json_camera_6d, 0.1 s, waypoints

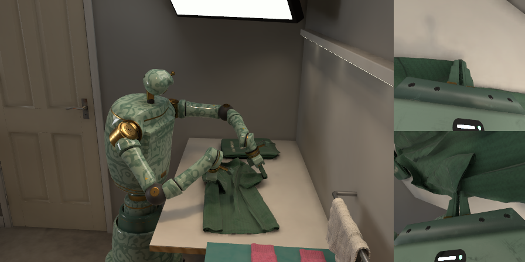R 71 233 1788, 0 57 82, -12 82 -56, 4. L 341 219 1887, 47 83 30, 12 27 -95, 5. Base. Camera 1708, -1 -94 -33
{"right": {"position": [0.071, 0.233, 1.788], "rotation": [0.993, 0.095, -0.066, -0.115, 0.818, -0.563], "gripper": 0.004}, "left": {"position": [0.341, 0.219, 1.887], "rotation": [0.877, -0.481, -0.023, 0.124, 0.272, -0.954], "gripper": 0.005}, "base": [0.000, 0.000, 0.000]}

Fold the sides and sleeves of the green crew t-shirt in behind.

{"right": {"position": [0.042, 0.186, 1.790], "rotation": [0.947, 0.231, -0.223, -0.321, 0.690, -0.649], "gripper": 0.006}, "left": {"position": [0.363, 0.187, 1.884], "rotation": [0.793, -0.596, 0.126, 0.269, 0.157, -0.950], "gripper": 0.007}, "base": [0.000, 0.000, 0.000]}
